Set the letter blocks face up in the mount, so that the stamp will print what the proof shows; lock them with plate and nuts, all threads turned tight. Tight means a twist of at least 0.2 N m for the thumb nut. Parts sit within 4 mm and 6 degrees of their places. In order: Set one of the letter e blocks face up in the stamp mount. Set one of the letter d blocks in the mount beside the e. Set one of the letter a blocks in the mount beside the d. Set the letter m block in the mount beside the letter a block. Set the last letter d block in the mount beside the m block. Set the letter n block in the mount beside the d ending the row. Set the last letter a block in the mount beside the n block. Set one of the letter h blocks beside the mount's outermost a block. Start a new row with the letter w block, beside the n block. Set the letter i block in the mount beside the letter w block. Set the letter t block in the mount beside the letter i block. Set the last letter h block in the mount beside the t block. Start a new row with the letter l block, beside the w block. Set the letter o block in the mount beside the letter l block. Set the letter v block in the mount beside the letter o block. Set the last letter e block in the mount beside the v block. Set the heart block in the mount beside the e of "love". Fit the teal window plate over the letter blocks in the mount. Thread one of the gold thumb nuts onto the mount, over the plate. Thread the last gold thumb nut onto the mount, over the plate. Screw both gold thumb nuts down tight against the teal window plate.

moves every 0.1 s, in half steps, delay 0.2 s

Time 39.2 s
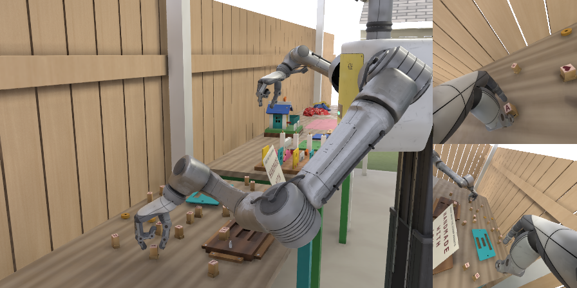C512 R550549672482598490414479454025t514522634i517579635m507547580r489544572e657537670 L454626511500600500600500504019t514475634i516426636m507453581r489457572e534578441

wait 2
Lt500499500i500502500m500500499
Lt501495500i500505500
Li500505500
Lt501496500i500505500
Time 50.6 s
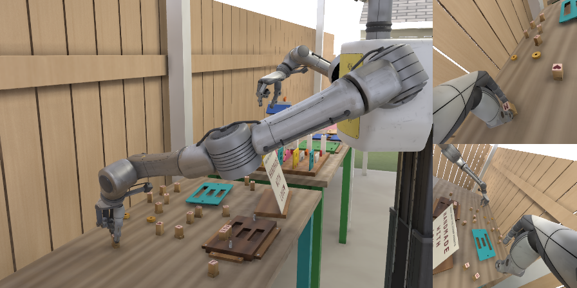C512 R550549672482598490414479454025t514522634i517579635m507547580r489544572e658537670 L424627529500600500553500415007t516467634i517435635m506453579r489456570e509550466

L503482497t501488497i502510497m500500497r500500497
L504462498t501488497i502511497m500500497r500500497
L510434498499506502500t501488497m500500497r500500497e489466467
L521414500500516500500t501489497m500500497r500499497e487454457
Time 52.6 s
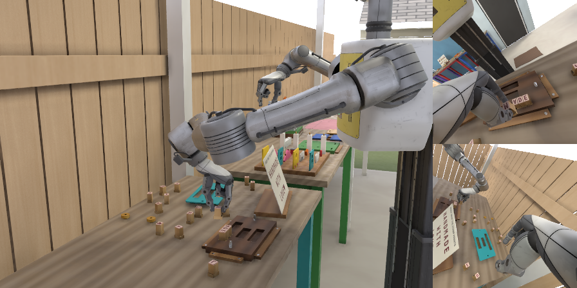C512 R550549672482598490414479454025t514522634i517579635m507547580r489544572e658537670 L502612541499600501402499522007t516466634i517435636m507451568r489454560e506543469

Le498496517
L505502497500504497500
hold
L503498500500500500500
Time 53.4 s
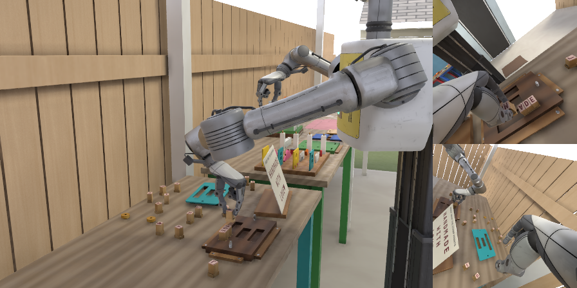C512 R550549672482598490414479454025t514522634i517579635m507547580r489544572e657537670 L509614542500600500409500541007t516466634i517435636m507451568r489454560e506543475

hold
L500500497
hold
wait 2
L503506497502494504500
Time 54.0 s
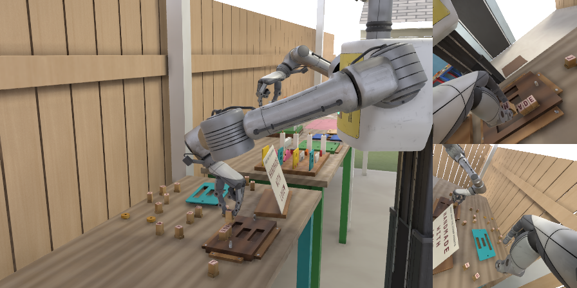C512 R550549672482598490414479454025t514522634i517579635m507547580r489544572e658537670 L508614542500600500409500541007t516466634i517435636m507451568r489454560e506543475

L503514497503490505500
L504522495506492508500
L507526495505496510500
L507526495505498510500
L503522497503500508500
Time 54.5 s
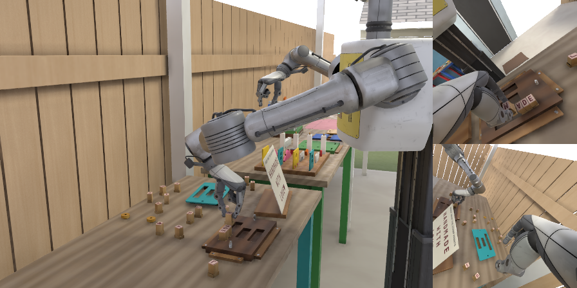C512 R550549672482598490414479454025t514522634i517579635m507547580r489544572e657537670 L508618542495600502407495536007t516466634i517435636m507451567r489454560e507546472

L503518497
L503512497
L505506497
L505502497
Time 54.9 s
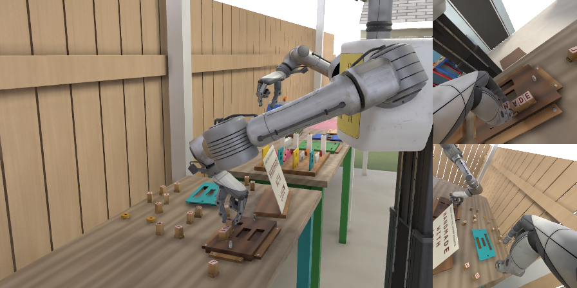C512 R550549672482598490414479454025t514522634i517579635m507547580r489544572e657537670 L508622541491600504407490536007t516466634i517435636m507451567r489454560e507548471

L507500495
hold
L501502498497500495500
L497504500495500488500
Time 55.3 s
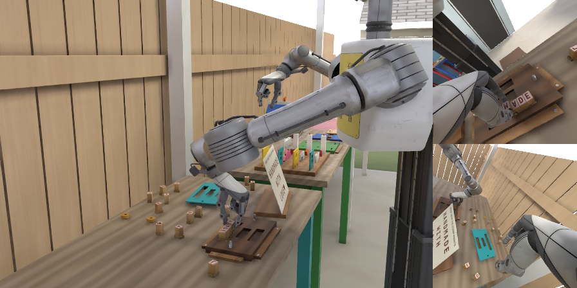C512 R550549672482598490414479454025t514522634i517579635m507547580r489544572e657537670 L509623541491600504407490536007t516466634i517435636m507451567r489454560e508548471

L494504500495500488500
L493504499496500489500
hold
L500502497
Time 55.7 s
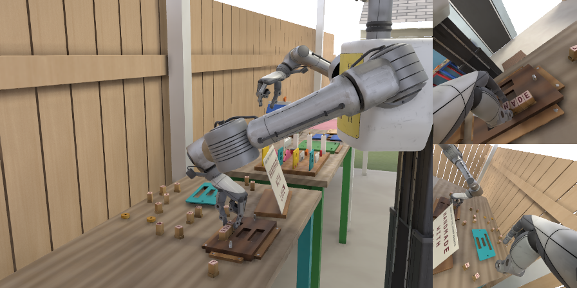C512 R550549672482598490414479454025t514522634i517579635m507547580r489544572e657537670 L509624541497600501407497536007t516466634i517435636m507451567r489454560e508549473

L501502496
L500504497
hold
hold
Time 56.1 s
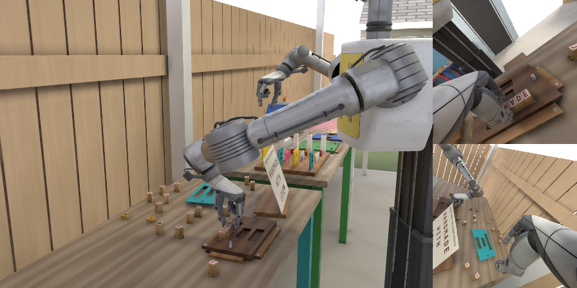C512 R550549672482598490414479454025t514522634i517579635m507547580r489544572e658537670 L508625541500600500407500536007t516466634i517435636m507451567r489454560e508550475

hold
R497512497498496499500 Lt501494498i501506498
R490534499495488493500 L500498497t500501500i500501500
R473578503489470485500 Li500499500
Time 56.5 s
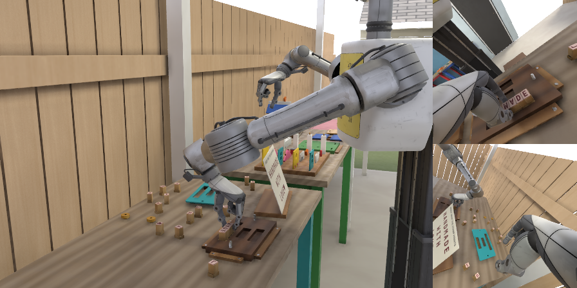C512 R550549672482598490414479454025t514522634i517579635m507547580r489544572e657537670 L508625541500600500407500536007t516466634i517435636m507451567r489454560e508550475

R458616506484452475500 L501498498
R445630505484440470500 Lt500501500i500499500
R444626504487438467500
R448616502491440468500 L503494497t499505500i499495500m500500501r500500501
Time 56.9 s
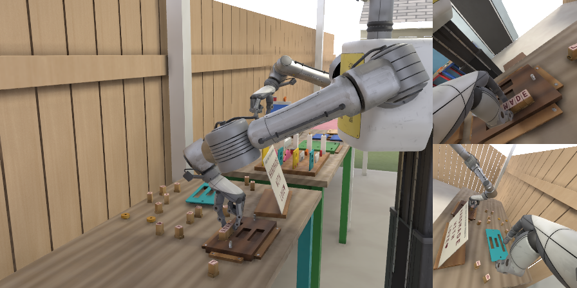C512 R544568672499598478426484435025t514522634i517579635m507547580r489544572e646537676 L508625541500600500407500536010t516468634i517433636m507451567r489454560e508550475

R455610500495442469500 L504484495t499508500i499490499m500500502r500502505
R456606499498444469500 L504476495t498510500i499489499m500501504r500501506
R454612497501442469500 L503458497t499506500m500502508r500501506
R450626493504440469500e310572453 L503430497t500502500i500497500m500500506r500501506e481460494
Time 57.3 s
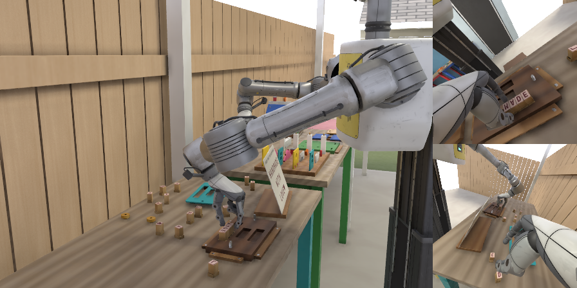C512 R533595674535591479462493408025t514522634i517579635m507547580r489544572e604540685 L508623541500600500407499536022t514476634i516424635m507451570r489455564e508548474

R455616490507446471500e328546447 L501420487498492499500m500500506
R470578492507462483500e378518460 L497442468498478499500m500500505r500501503
R485540492507480492500e435506474 L493470438500458500500m500500502
Re474504488 L494488407500434500500m500500502
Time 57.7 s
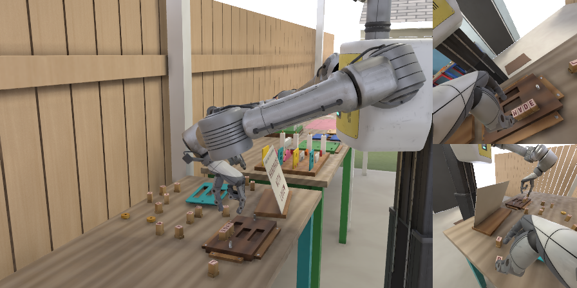C512 R525616674556583495494498400025t514522634i517579635m507547580r489544572e577549678 L508610540500600500405500533025t514478634i516420635m507452577r489456570e505542471

L491496386501418498500
R504498495 L486500373501412498500
L485500372501410498500
L483500374501410498500e585482346
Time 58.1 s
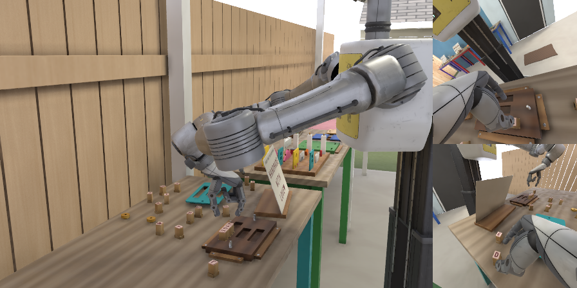C512 R524619674558582500499500400025t514522634i517579635m507547580r489544572e569550675 L505608517499600500403499477025t514478634i516420635m507453580r489457571e512540437

L485500380500414500500e589476365
L488498393500422500500e587474390
L493498417500440500500e570478420
L497500446500464500500e542484455
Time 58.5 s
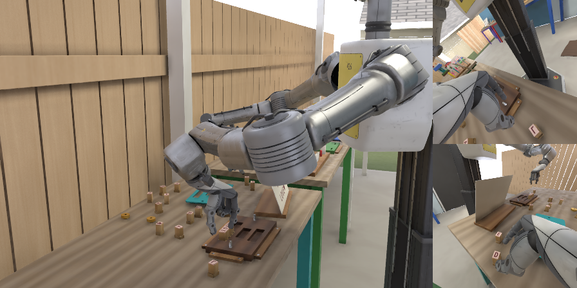C512 R524619674558582500499500400025t514522634i517579635m507547580r489544572e569550675 L502608495499600500429499429025t514478634i516420635m507453580r489457571e526537413

L498500475500482500500
hold
L501500498
hold
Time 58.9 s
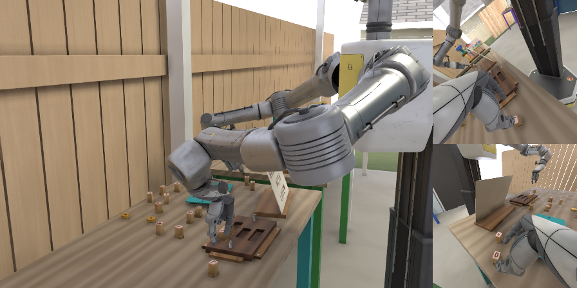C512 R524619674557582500499500400025t514522634i517579635m507547580r489544572e569550675 L501608486500600500449500414025t514478634i516420635m507453580r489457571e537533401

hold
hold
hold
R503498500 L503498500
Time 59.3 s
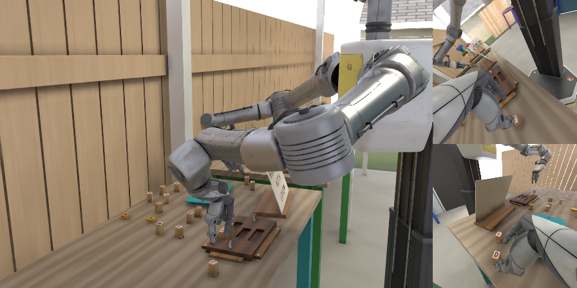C512 R524619674557582500499500400025t514522634i517579635m507547580r489544572e569550675 L501608486500600500449500414025t514478634i516420635m507453580r489457571e537533401

hold
L503500500
hold
hold
hold
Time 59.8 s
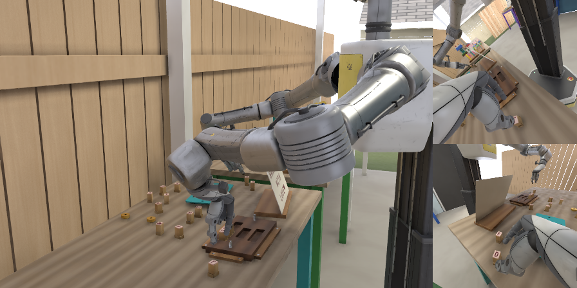C512 R524619674557582500499500400025t514522634i517579635m507547580r489544572e569550675 L501608486500600500448500414025t514478634i516420635m507453580r489457571e537533401

Re487480502
Re479460508
Re474452509
Re473454506
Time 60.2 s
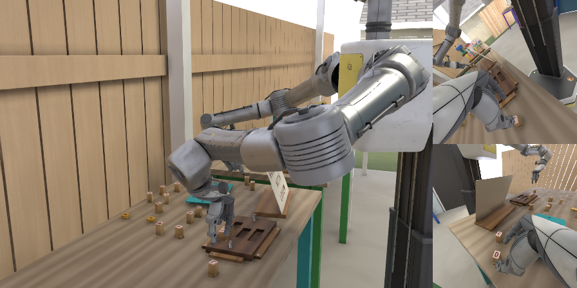C512 R524619674558582500499500400025t514522634i517579635m507547580r489544572e569549675 L501608486500600500448500414025t514478634i516420635m507453580r489457571e537533401

Re472454502
Re469458499
Re467458495
Re468464494
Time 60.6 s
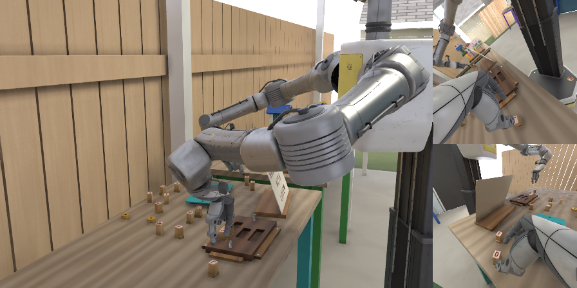C512 R524619674558582500499500400025t514522634i517579635m507547580r489544572e564538677 L501608486500600500448500414025t514478634i516420635m507453580r489457571e537533401

Re465466491
Re465470488
Re462468485
Re461474484
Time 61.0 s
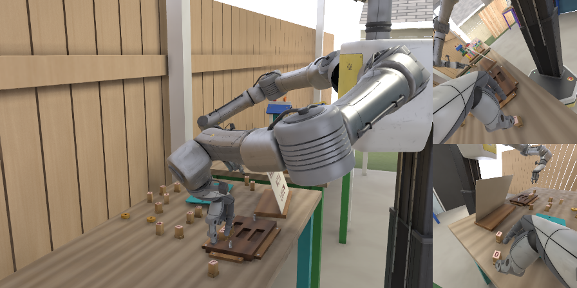C512 R524620674558582500499500400025t514522634i517579635m507547580r489544572e558530676 L501608486500600500448500414025t514478634i516420635m507453580r489457571e537533401

Re461476481
Re460476478
Re465484480
hold
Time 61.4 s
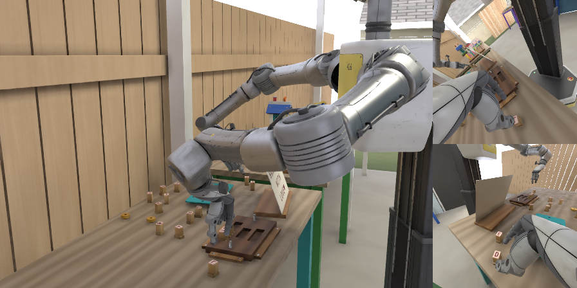C512 R524619674557582500499500400025t514522634i517579635m507547580r489544572e552523674 L501608486500600500448500414025t514478634i516420635m507453580r489457571e537533401

hold
hold
hold
hold
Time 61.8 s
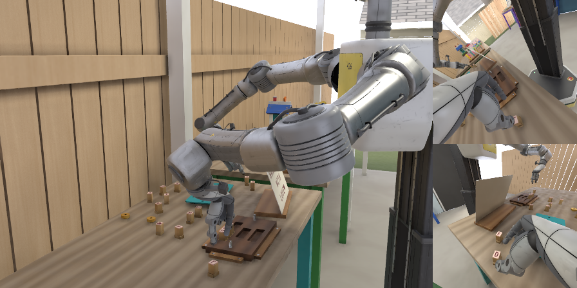C512 R524619674557582500499500400025t514522634i517579635m507547580r489544572e548521672 L501608486500600500448500414025t514478634i516420635m507453580r489457571e537533401

R508504497t501503500i500497500
R514512496
R522526496t501515497i501485497m500500498r500500498e509522502
R528534495500498500500t500501500i499498500m500501500r500499500e511526502
R522530496t500504499i500495499m500501500r500499500
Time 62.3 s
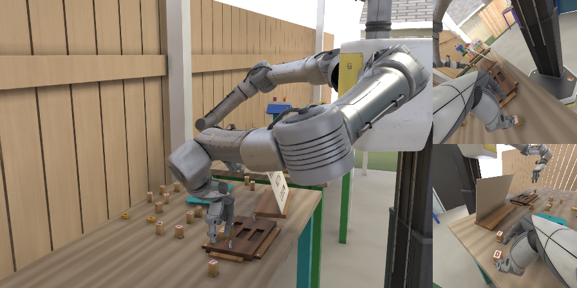C512 R526621674557582500499500400021t514524634i517577635m507547580r489544572e548521672 L501608486500600500448500414025t514478634i516420635m507453580r489457571e537533401

R510518498t499495501i499505501m500500501r500500501
R501508498
hold
R503498497
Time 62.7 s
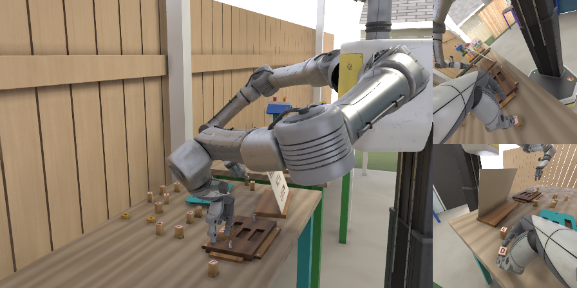C512 R529627674558582500500500400014t515529633i517571635m507547580r489543571e550526672 L501608486500600500448500414025t514478634i516420635m507453580r489457571e537533401

Ri500501500
Rt500501500i500499500
Rt501504500i500496500
hold
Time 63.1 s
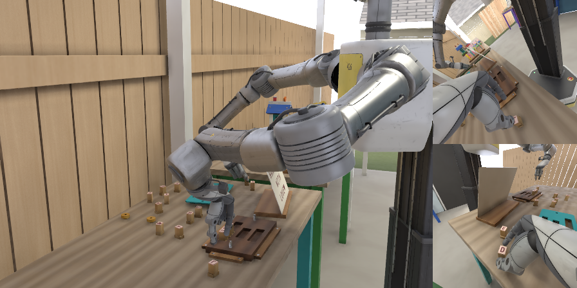C512 R529627673558582500500500400018t515527634i516574635m507547580r489543572e550526672 L501608486500600500448500414025t514478634i516420635m507453580r489457571e537533401

Ri500496500
Rt500503500i500496500
Ri500496500
Rt500503500i500496500
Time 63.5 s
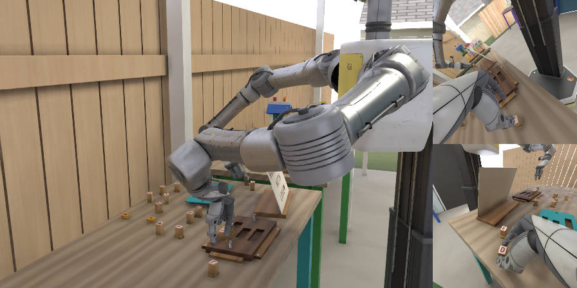C512 R529627673558582500500500400012t515530634i516570635m507547580r489543572e550526672 L501608486500600500448500414025t514478634i516420635m507453580r489457571e537533401

Rt500503500i500496500
Rt500499500i500499500
Rt500503499i501496498r500500499
Rt500507498i501492497m500500497r500500497
Rt501511497i502490497r500500497
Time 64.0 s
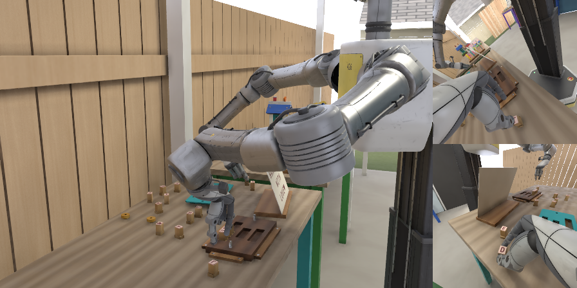C512 R529627673558582500500500400008t516532634i517566636m507547580r489543572e550526672 L501608486500600500448500414025t514478634i516420635m507453580r489457571e537533401

R501496498t501511497m500500496r500500497
R501482498t500510498m500500497r500500497
R503462497t501510497m500500497r500500497
R502432489500498500500t501510497m500500497r500500497
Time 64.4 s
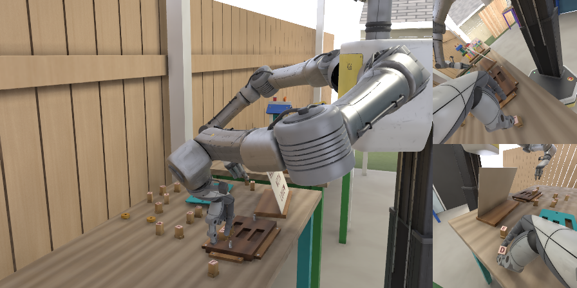C512 R529627673558582500500500400007t516533633i517565635m507547577r489544568e550526672 L501608486500600500448500414025t514478634i516420635m507453580r489457571e537533401

R500414476500494500500t501510497m500500497r500501497
R494428444500486500500e505438507
R488458407500478500500t501509498m500500497r500501497e483460493
R482484378500470500500e460480478
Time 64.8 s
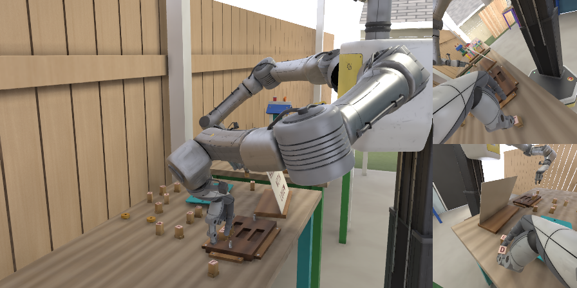C512 R529614670557582502503500400006t516534633i518565635m507547572r489544564e554513676 L501608486500600500448500414025t514478634i516420635m507453580r489457571e537533401

R480494362498466499500t501509498m500500497r500501498e447496469
R481498355498464499500e435504459 Le497500503
R482498354500464500500m500501498r499502499e426508451
R484498355499464502500e421510441
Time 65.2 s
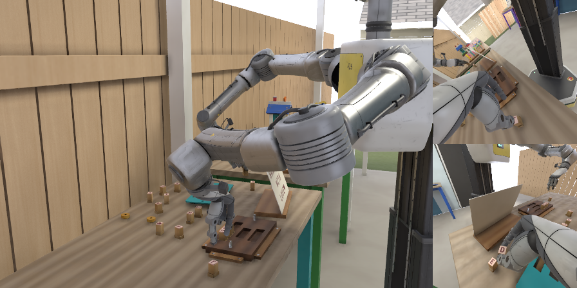C512 R525611649556582513522501402007t516534634i518565635m507547570r489545561e548509673 L501608486500600500448500414025t514478634i516420635m507453580r489457571e537533401

R482496354499464502500e418514430
R482496354500464500500e415520418
R482498354500464500500e414524403
R482498357497466500500e418524393
